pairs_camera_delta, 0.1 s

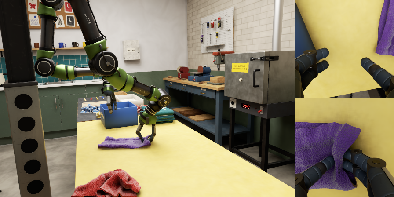R 0 216 1146, 0 99 17, 100 1 -5, 9, tips 0 -24 145, 12 2 147, -12 3 147. L -209 64 1299, 14 97 19, -5 20 -98, 52, tips 0 35 146, 12 -34 147, -12 -34 147. Base. Camera 1227, -4 -98 -17

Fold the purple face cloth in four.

R: position x=-1 y=+2 z=+0 rotation rx=-0.1 ry=+0.0 rz=-0.1 grip=-9 thumb thumb_x=+0 thumb_y=+24 thumb_z=-9 index index_x=+0 index_y=-18 index_z=-11 middle middle_x=+0 middle_y=-18 middle_z=-11 | L: position x=+0 y=+0 z=+0 grip=+1 index index_x=+0 index_y=-1 index_z=+0 middle middle_x=+0 middle_y=-1 middle_z=+0 | base forward=+0 left=+0 turn_left=+0.0
